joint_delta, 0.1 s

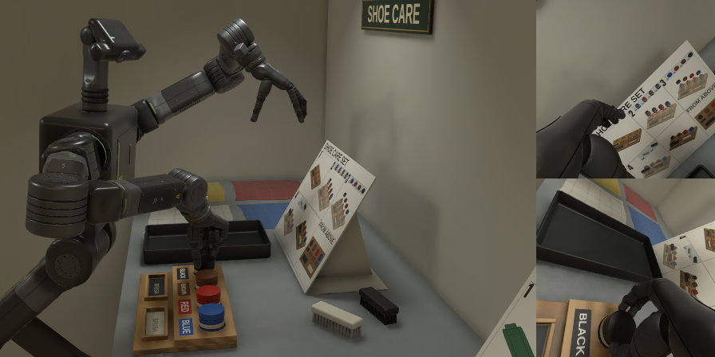R joints 103 79 -106 137 95 -47 -19, 313 -194 62, 1 0 -100, 32 95 1, 42, tips 15 17 124, 24 73 125, 5 74 125, -10 43 56, -22 42 51. L joints 122 18 -76 92 80 -101 72, 479 13 354, 0 0 -100, -100 0 0, 96, tips 15 12 123, 21 -106 124, 4 -106 125, -13 -107 122, -28 -104 102. Torso joints 234. Base. Camera 491 -1529 602, -2 97 -25, 100 2 0

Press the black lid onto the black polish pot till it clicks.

R489498491497489509498485t503538488i498481495m500481494r500500500l500500500 L501499500498500500499500 B500500500
